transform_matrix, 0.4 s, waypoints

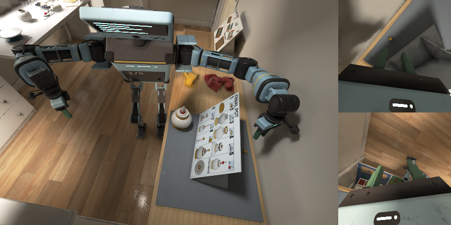R 411 -362 188, 1 0 -100, -87 -49 0, 66. L 552 578 213, 12 3 -99, 38 -92 1, 36. Base. Camera 893 116 853, -59 5 -81, 1 100 5
right matrix: 0.489 -0.872 0.006 0.411 -0.872 -0.489 0.000 -0.362 0.003 -0.005 -1.000 0.188; gripper: 0.066
left matrix: 0.917 0.381 0.119 0.552 0.379 -0.925 0.035 0.578 0.123 0.014 -0.992 0.213; gripper: 0.036
base: 0.000 0.000 0.000

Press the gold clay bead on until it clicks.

left matrix: 0.860 0.486 0.156 0.550 0.481 -0.874 0.071 0.598 0.171 0.014 -0.985 0.055
